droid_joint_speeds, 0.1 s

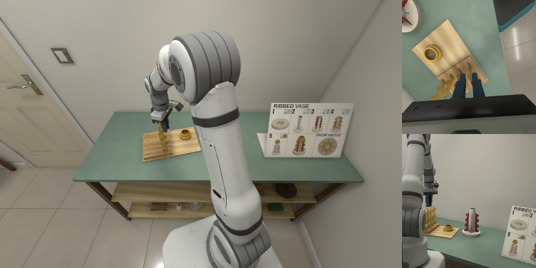R joints -13 22 102 0 55 -44, 564 114 1016, 1 0 -100, -84 55 -1, 13. Torso joints 492. Camera 0 125 1525, 66 -22 -71, -31 -95 0

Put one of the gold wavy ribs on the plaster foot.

[-0.18, 0.02, 0.10, -0.02, -0.10, -0.89, 0.89, 0.000]
